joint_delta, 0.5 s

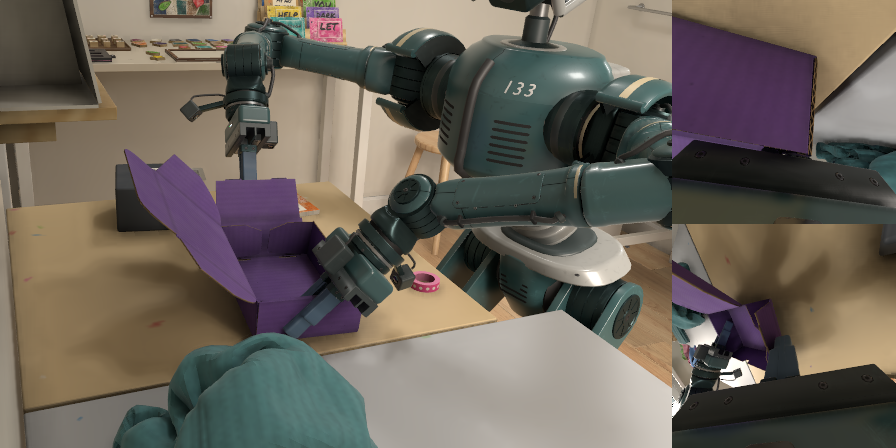R joints 96 62 -90 118 -79 59 -108, 447 -147 891, 25 52 -82, -22 -79 -57, 0. L joints 103 41 -116 117 -136 50 -96, 531 107 825, 67 -24 -70, 27 96 -7, 6. Torso joints 249. Base. Camera 963 718 1275, -57 -72 -39, -80 60 7

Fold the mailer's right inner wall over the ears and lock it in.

R416510464515416422496500 L489502501503475500517494 B500500500
